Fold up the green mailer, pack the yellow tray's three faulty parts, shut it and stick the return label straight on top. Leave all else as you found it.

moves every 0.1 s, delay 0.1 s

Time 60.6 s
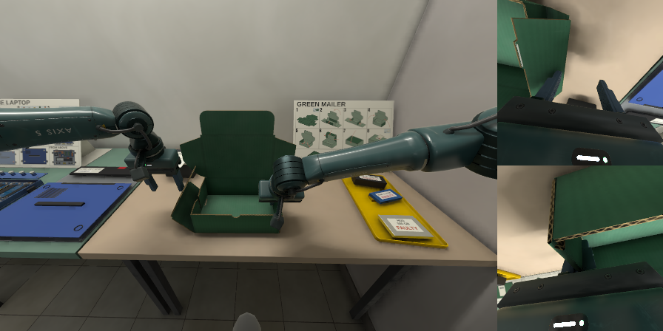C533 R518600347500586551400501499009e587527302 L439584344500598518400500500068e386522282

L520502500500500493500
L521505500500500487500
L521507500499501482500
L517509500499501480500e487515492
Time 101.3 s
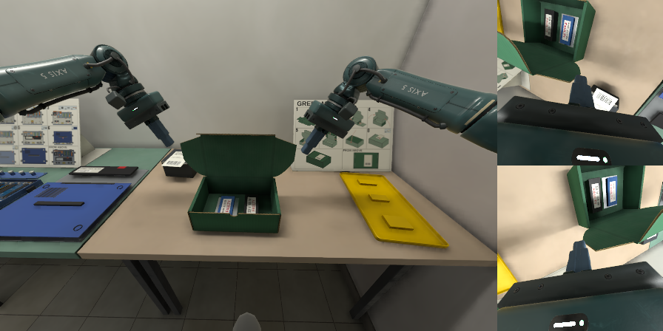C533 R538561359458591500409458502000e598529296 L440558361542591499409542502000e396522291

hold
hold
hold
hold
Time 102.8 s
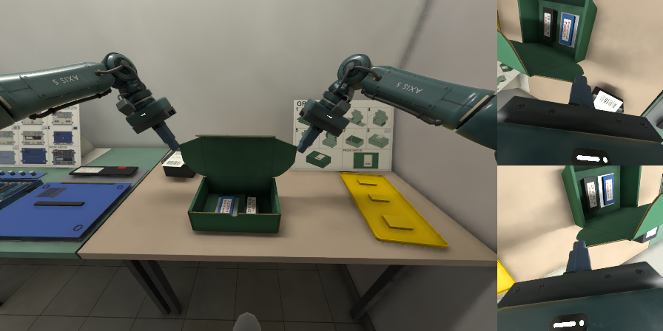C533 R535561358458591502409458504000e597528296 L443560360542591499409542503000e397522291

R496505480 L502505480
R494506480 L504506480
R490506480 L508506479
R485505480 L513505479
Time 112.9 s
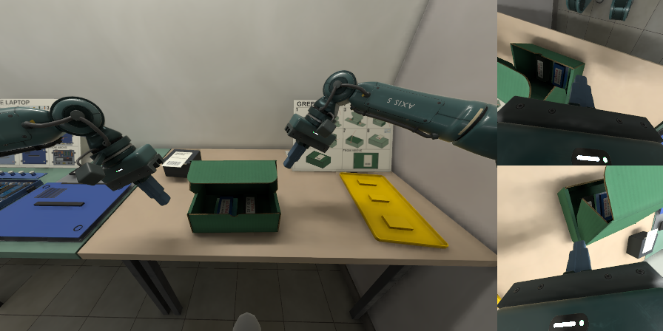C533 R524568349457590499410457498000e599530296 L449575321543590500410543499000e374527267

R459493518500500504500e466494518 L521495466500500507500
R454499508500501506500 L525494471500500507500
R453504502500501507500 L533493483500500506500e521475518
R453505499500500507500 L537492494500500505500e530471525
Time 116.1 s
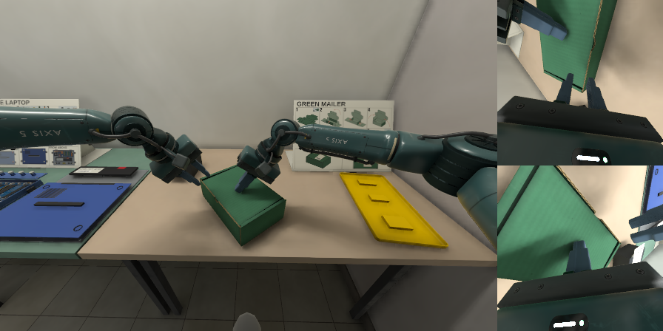C533 R489587346444583501417444499000e584539306 L462577348540583540431555453026e385518279

R500503498 L448500525509468490500e476519476
R500490497 L446500520509468491500e477521476
R508482497499499497500 L445500515508468491500e479523477
R522479500500499496500 L445499511508469492500e482523479
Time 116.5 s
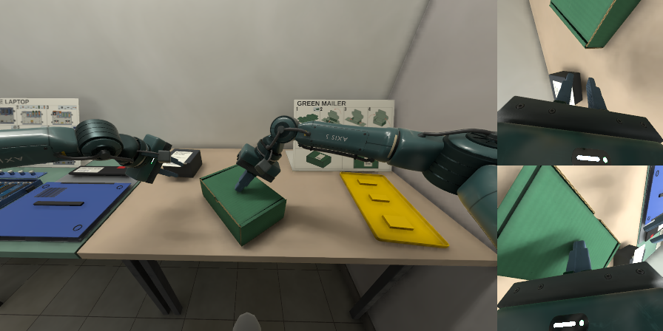C533 R489585345446584499416446499000e583538305 L440576358526571565466570437026e376525269

R534484502500500494500 L453506514506474494500
R538487502500500494500 L471515522504483496500
R538487501500500494500 L487517522502492498500
R538487502500500494500 L496510512
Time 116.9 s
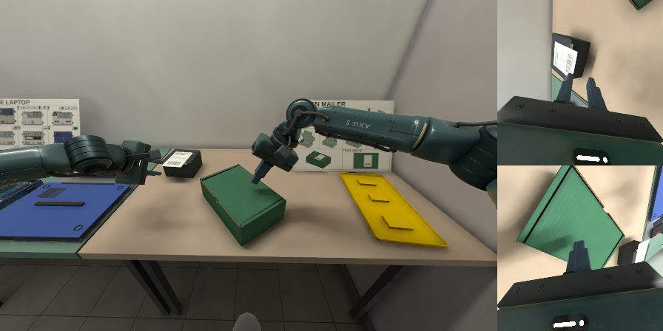C533 R503578346452588500412452499000e589533302 L424580365509564576493577436026e372532265

R529489501500500495500e511490491
R514495500 L500500499
hold
hold
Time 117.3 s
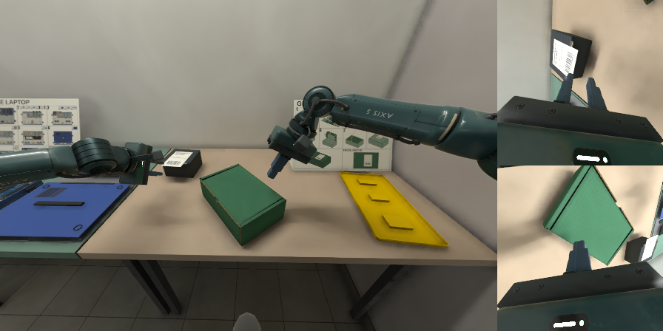C533 R513574346457590500410457499000e595530299 L423581366508564576493577436026e372533267

R500500500500500499500
hold
hold
L503510513
L506518525500501500500
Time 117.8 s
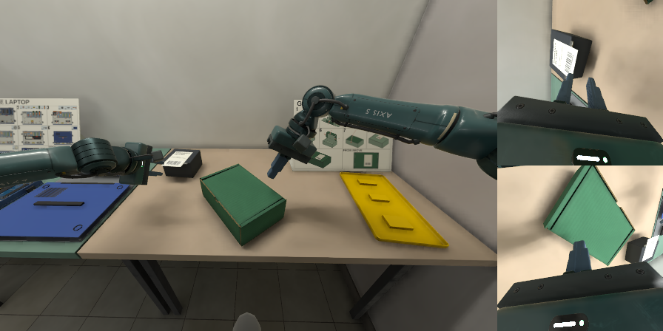C533 R513574346458591500409458499000e594530299 L423581366508564576493577436026e372533267

L507516528e515499525
L504506523e513496519
L503501520e512496516
L502501519
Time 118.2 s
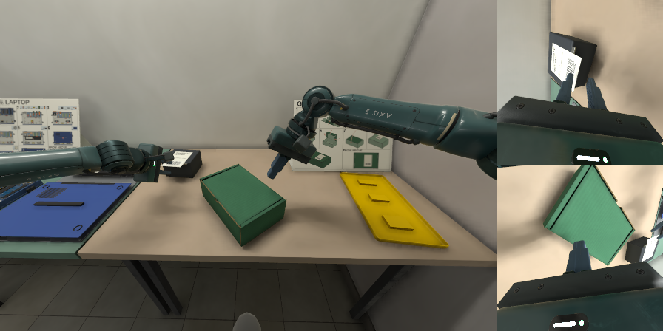C533 R513575346458591500409458499000e594530299 L425587377509564576493577436026e378533276

L502501512
hold
hold
hold
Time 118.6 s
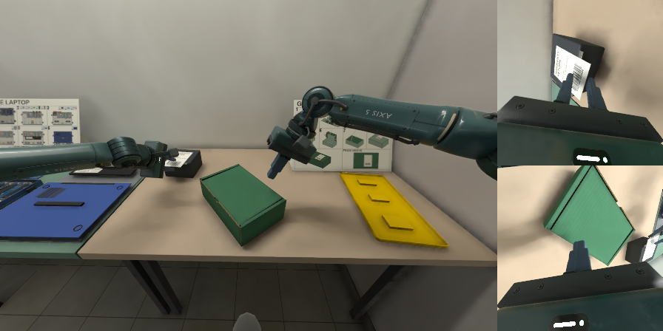C533 R513575346458591500409458499000e594530299 L426587382509564576492577436026e381532280

L500500500500500500474
hold
hold
hold
hold
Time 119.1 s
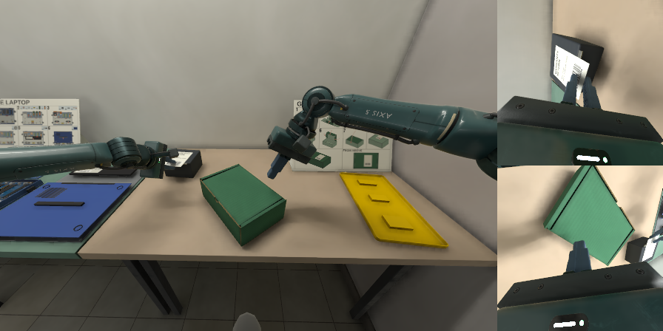C533 R513574346458591500409458499000e594530299 L426588381509564576493576436008e381532280

hold
hold
hold
R500501500500501500500 L500506502
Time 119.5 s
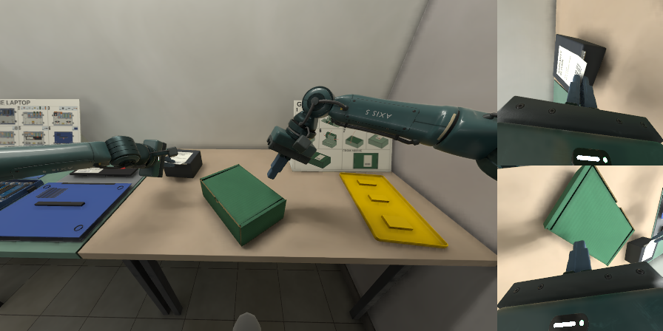C533 R513574346458591500409458499000e594530299 L426586382509563577493578437004e380532279

R500501496500507500500 L500500502
R500501491499514500500 L500493502
R499500488499518500500 L500488501
R499500487500519500500 L500484497
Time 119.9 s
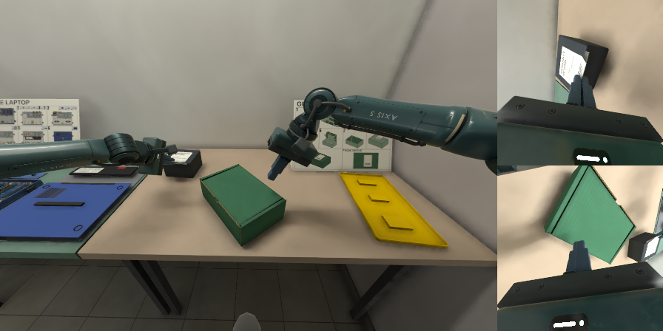C533 R513575344458591504410458508000e596529297 L426583382509563577493578438001e380531279

R500499486501518500500 L504467489
R500500486500518500500 L509454482e497480487
R500500487500518500500 L517451478499503500500
R500500487500519500500 L523457476499507500500
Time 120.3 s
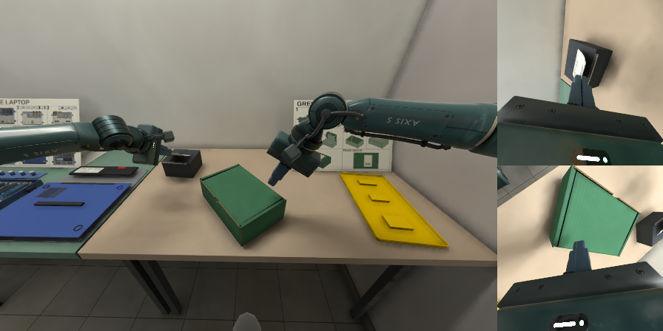C533 R513574338460591515415458531000e600525293 L427571378509564576493577437000e380526276

R501501487499519500500 L532472475500513500500
R501500487499518500500e501487493 L540486475500518500500
R501500487500518500500e499486494 L543495476500520500500
R501500486500518500500e498486495 L544498477500520500500
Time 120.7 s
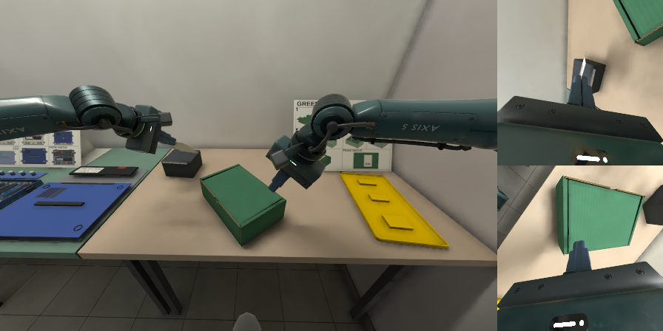C533 R513574333466591525426458553000e601521290 L440558368522564574482577438000e378522272

R501501486500519500500 L546500477500519500500
R501501487500518500500 L548503476500519500500
R500500492500511500500 L548505476500519500500e509496510
R500500497 L546506478500517500500e512494512
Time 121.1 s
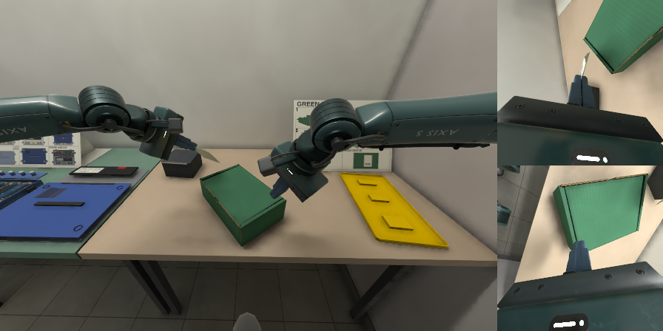C533 R513575327473590533443457570000e600516289 L460558358541564565465577446000e380522274

L545508479499515500500
L545510480499514500500
L545511481500514500500
L541510482500513500500
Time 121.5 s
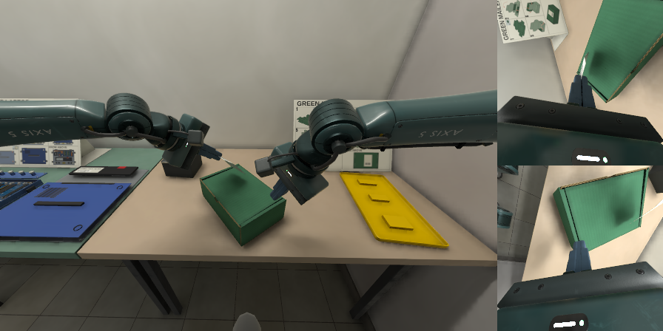C533 R513574326475591534445457572000e600515289 L479561349555565553454576455000e386520280

L525506488500508499500
L509502496
hold
hold
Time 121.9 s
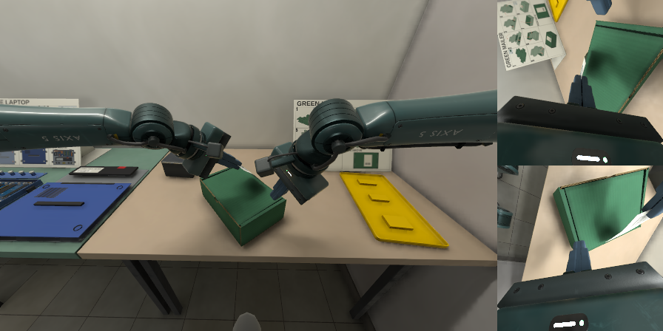C533 R513574326474591534445458572000e600515289 L490564344561564546449577461000e390520285

L503508499e503498502
L504516498
L498520495
R499501503 L489521492
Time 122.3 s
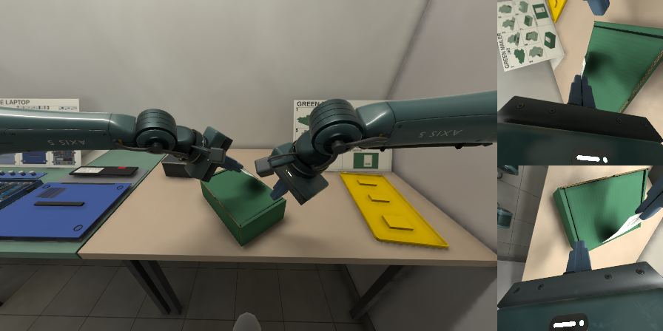C533 R513575326474591534445458572000e600515289 L491567344561564546449577461000e391520286

R491505520 L486522491
R484510539 L488523491
R481513547 L491520494
R481514545e472509521 L493517496
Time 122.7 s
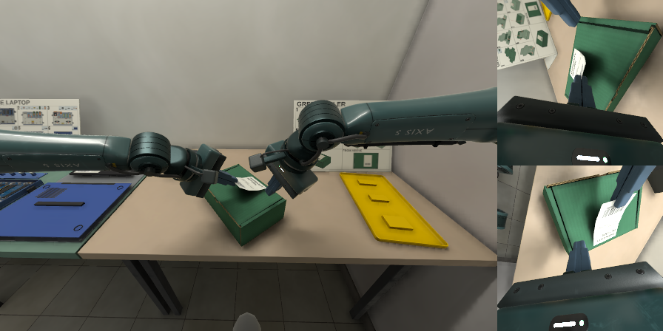C533 R510577334474591534445458572000e595517293 L487576340562564546449577461000e387525284

R482517536 L496513497
R485519525 L498510498
R491518513 L499505499
R497515505
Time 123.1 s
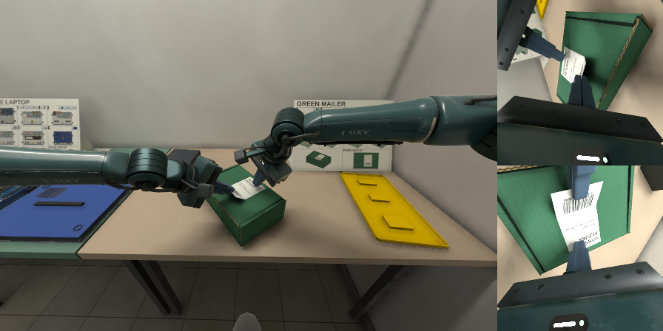C533 R503584349475591534445458572000e584521301 L485582339562564546449577461000e385529283

R500509501
R501507500499501500500
R501507500
hold
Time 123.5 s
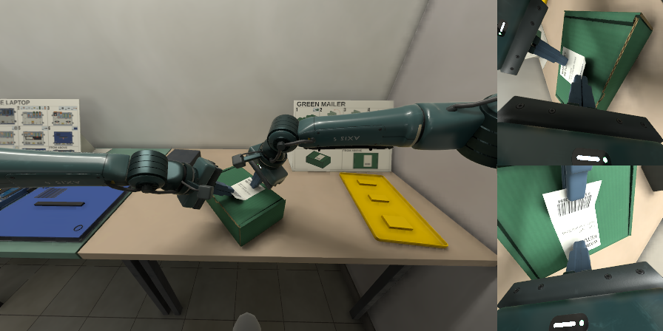C533 R502586351474590534445457572000e583523302 L485582339561564546449577461000e385529284

L500500500500500501511
hold
hold
hold
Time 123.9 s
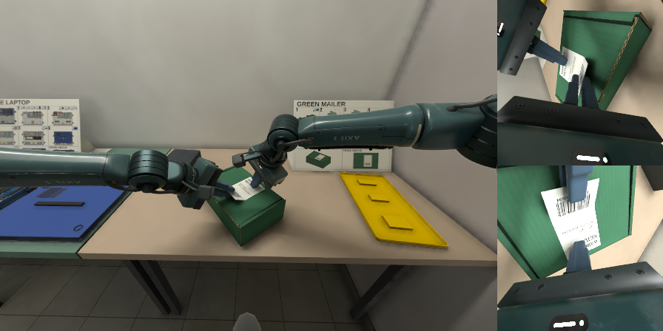C533 R502586351474590534445457572000e583523302 L485583339561564546449577461011e385529284

L498499502
L489499512e496497495
L479500525500501500500e496496494
L477502531498504503500e500498499
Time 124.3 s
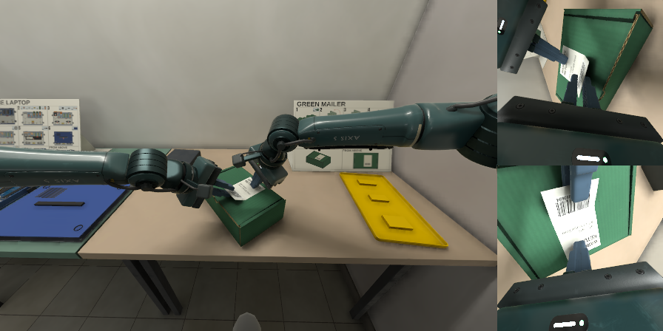C533 R502586351474590534446457572000e583523302 L483582341561564546449577461011e385528283

L481502530496508507500
L488505526493514511500
R502507501 L495508520492518513500
R505506504 L499514511494513509500
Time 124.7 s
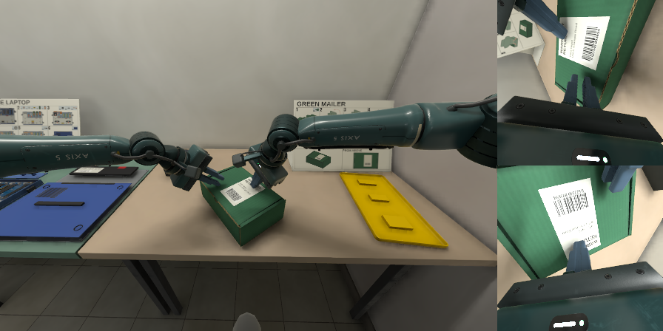C533 R502586351474590534446457572000e584523302 L475583353559572536438569463011e387529286

R508505506 L500519504498506504500
R501505500 L499517500
R491506492
R481506485
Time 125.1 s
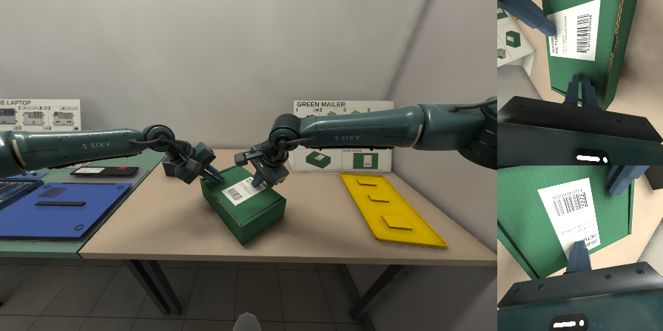C532 R502586352474590534446457572000e584523303 L475586356558577526429563469009e390532291

R472507479
R470507478
R470507478e479495505 L500515501
R471507479e479495504
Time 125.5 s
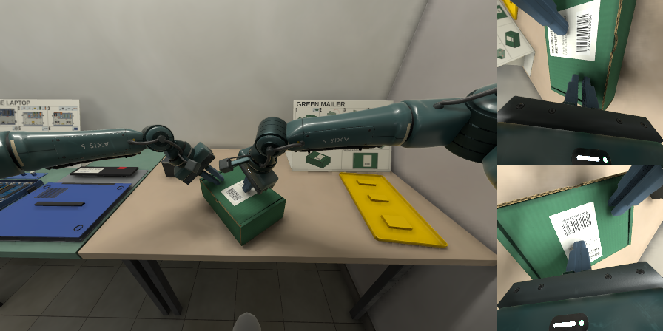C533 R494586345476590535446457572000e578521304 L474586356557578526429563469009e390532290

R474505482 L500512501
R482495487 L500499500
R492485493 L500485500
R499484499 L500483500e501489498
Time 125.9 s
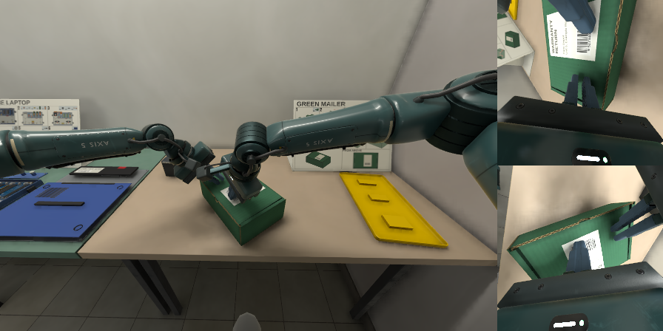C533 R485586338475591534445458572000e570518304 L475585356557578525428562469010e390532290

hold
R500499500
hold
R503498499500499500540 L498498499500500500540
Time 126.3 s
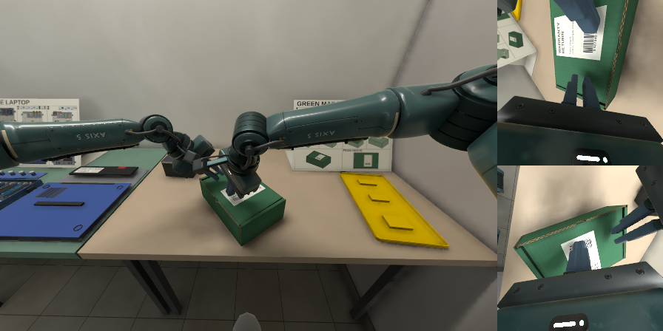C533 R485582338475591534446458573000e571517304 L475581356557579525428562468011e391529289

R517488498500500500540 L487488494500500500540
R532477496500500500540 L474476488500500500540
R541470494501500500540 L468470485500500500540
R542470494500500500540 L467470485500500500540
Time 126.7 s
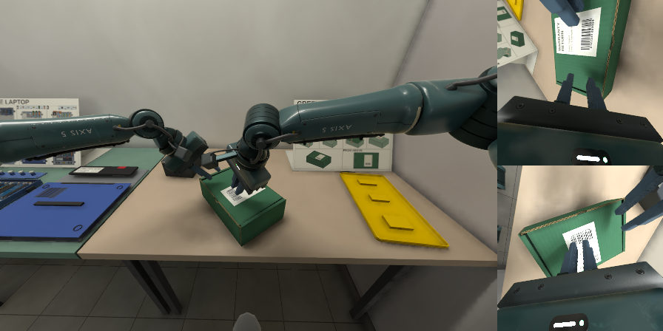C533 R491577337474591533446458573016e578515301 L469576353557579525428562468030e387528285

R541472494500500500540e537493476 L468471485500500500540
R542472494500500500540e536494475 L468471485500500500540e484496474
R541471494500500499540 L468471485500500500540
R538473495499500499540 L470473486499500500540
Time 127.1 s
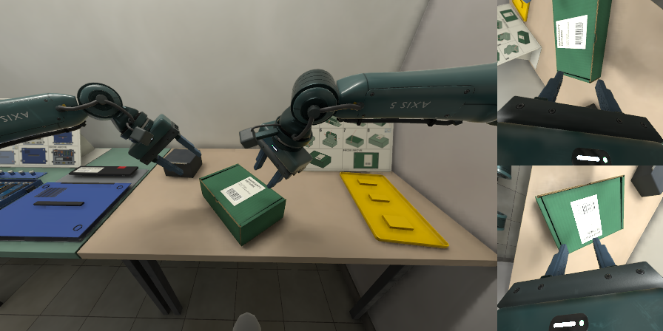C533 R509564334474590534446457572052e595512291 L455563347557578526428562468066e378527274

R524483497499500500540 L480484491499501500535
R509494499500500500540 L493494497
L500500501500500501500
hold
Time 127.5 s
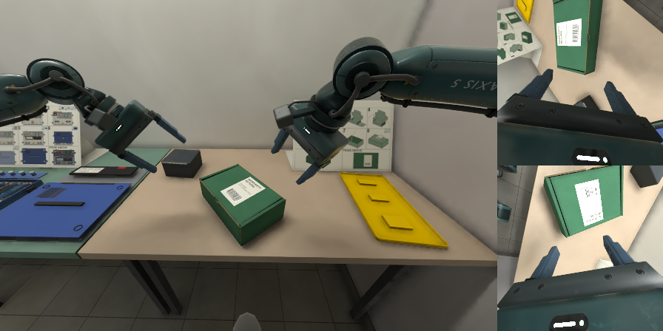C533 R520557333474591534445457572088e603513285 L447556343557578525428562468102e375527268

hold
L500501500
hold
hold
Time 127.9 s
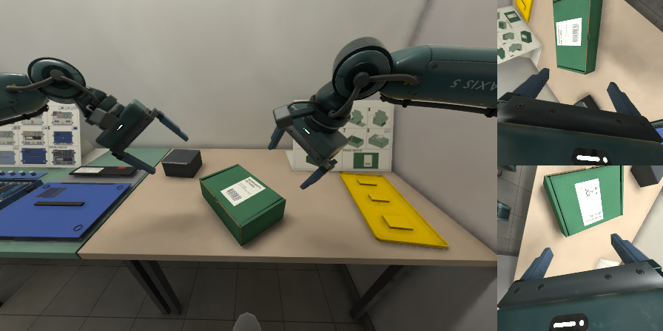C533 R520557333475591534445458572110e603513285 L447556343556579525428561468110e375527269

hold
hold
hold
hold
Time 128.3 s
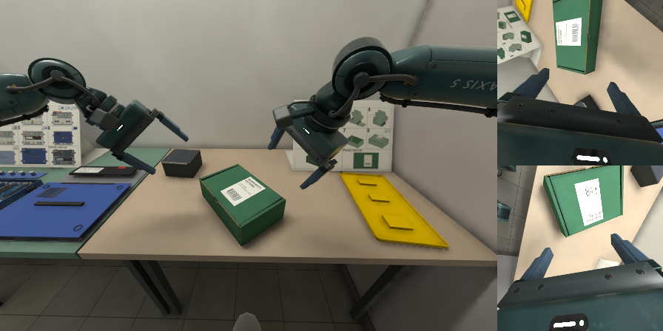C533 R520557333475591534445458572110e603513285 L447556343556579525428561468110e375527269

hold
hold
hold
hold
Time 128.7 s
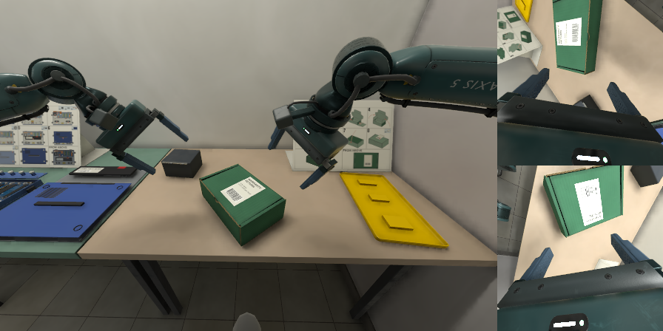C533 R520557333475591534445458572110e603513285 L447556343556579525428561468110e375527269

done
